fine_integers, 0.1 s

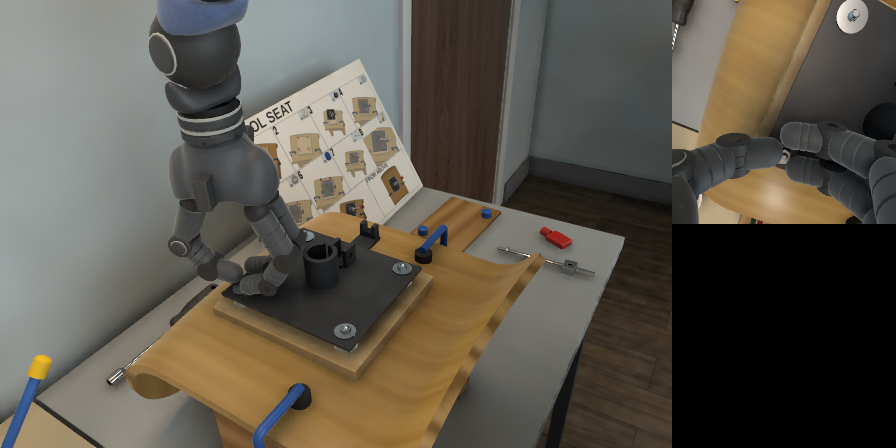R 576 -629 231, -1 0 -100, -86 50 1, 0, tips 0 -13 158, 15 7 158, -15 12 161. Base. Camera 601 -107 625, -21 -81 -54, -95 29 -7
57562,-62877,23077,15589,-27165,-87,0,0,-1266,15808,1517,654,15773,-1517,1245,16087,0,0,0

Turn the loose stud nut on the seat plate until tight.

57321,-62655,22998,9781,-29786,-121,0,0,-869,15551,1517,665,15771,-1517,556,15753,1,3,3
